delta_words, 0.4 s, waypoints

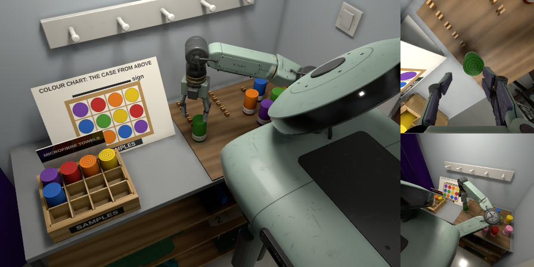R -2 771 822, -1 100 -1, 98 1 -22, 64. Base. Camera 1709, 2 73 69, 100 -2 0

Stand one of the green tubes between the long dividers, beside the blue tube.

R right 17 down 2 away 12 cw 1
